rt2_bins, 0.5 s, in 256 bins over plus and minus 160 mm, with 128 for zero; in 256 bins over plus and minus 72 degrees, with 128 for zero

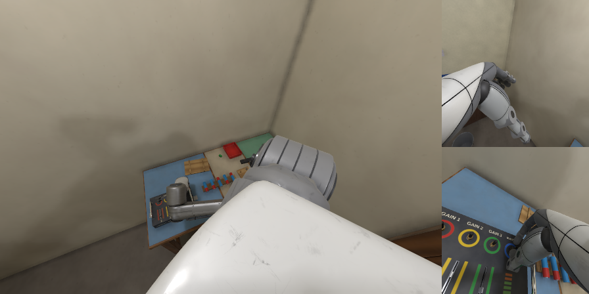R 468 -263 53, -1 -1 -100, 65 -76 0, 4, tips 17 36 122, 19 65 124, 7 47 80, -11 44 71. L 281 419 756, 50 -55 -67, -80 -59 -11, 104, tips 9 10 133, 25 -112 135, 7 -113 135, -11 -113 131. Base. Head -57 47. Camera 96 -63 822, 36 -57 -74, -84 -54 0

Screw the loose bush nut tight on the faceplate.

0 128 128 123 128 128 195 245 128 128 128 128 128 128 128 128 128 128 128 128 128 127 128 128 128 128 0 128 128 128 128 128 128 128 128 128 128 128 128 128 128 128 128 128
